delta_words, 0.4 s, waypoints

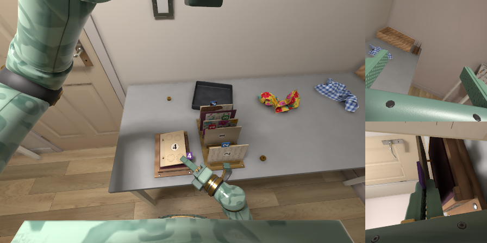R 6 536 208, -72 14 69, 21 98 2, 4. L 117 19 225, 99 7 15, 17 -23 -96, 110. Base. Head 0 54. Camera 594, 0 81 59, 100 0 0

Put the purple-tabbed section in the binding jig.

R left 1 down 5 tipright 3 open 1 L right 1 near 1 tipaway 0 B500500500
